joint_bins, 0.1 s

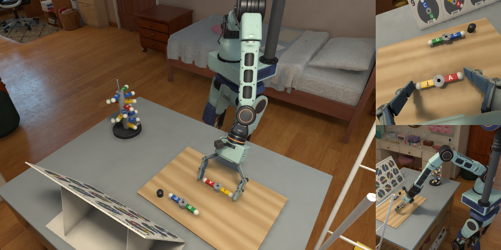R joints -56 57 -2 92 101 -18 111, 485 478 861, 52 17 -83, 32 -95 1, 136. Torso joints 433. Base. Camera 892 942 1641, -42 -66 -63, -84 55 -2

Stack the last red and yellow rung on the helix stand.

128 128 128 128 128 128 128 209 128 128 128 128
